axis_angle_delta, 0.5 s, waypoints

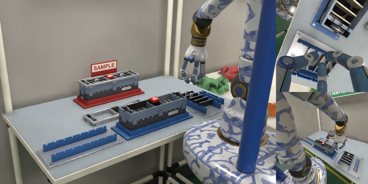R 366 -76 147, 8 2 -100, 100 -1 8, 14, tips 0 -15 146, 13 7 146, -13 8 147. Base. Camera -449 839 563, 73 -57 -37, -61 -79 2

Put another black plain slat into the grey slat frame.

position: -1.0 -8.3 -3.8; rotation: -0.35 0.93 -0.06 3.7; gripper: 1.5; thumb: 0.0 0.0 0.0; index: 0.0 0.0 0.0; middle: 0.0 0.0 0.0
base: 0.0 0.0 0.0
